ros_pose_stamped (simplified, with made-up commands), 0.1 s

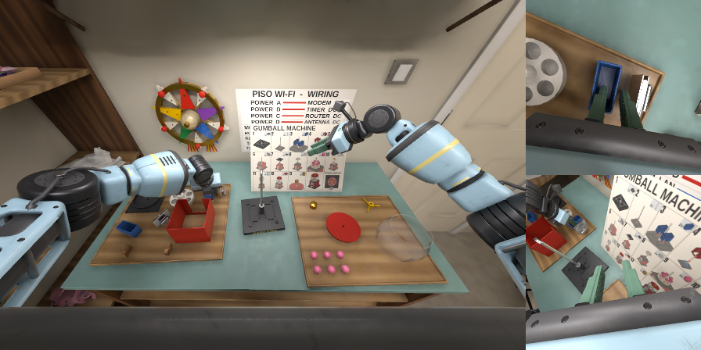R 611 -172 274, 35 63 -70, 87 -49 0, 29. L 625 226 38, 33 6 -94, 21 -98 1, 21. Base. Head 0 44. Camera 121 0 627, 72 0 -70, 0 -100 0
right_pose: {position: {x: 0.6112, y: -0.1723, z: 0.2737}, orientation: {x: -0.795, y: -0.465, z: -0.335, w: 0.198}}
right_gripper: {position: 0.0293}
left_pose: {position: {x: 0.6246, y: 0.2260, z: 0.0380}, orientation: {x: -0.980, y: -0.106, z: -0.170, w: 0.014}}
left_gripper: {position: 0.0208}
base: {forward: 0.0000, left: 0.0000, turn_left: 0.000}
head: {pan: 0.000, tilt: 0.770}

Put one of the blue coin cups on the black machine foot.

right_pose: {position: {x: 0.6112, y: -0.1720, z: 0.2737}, orientation: {x: -0.795, y: -0.465, z: -0.335, w: 0.198}}
left_gripper: {position: 0.0000}
base: {forward: 0.0001, left: 0.0000, turn_left: 0.000}
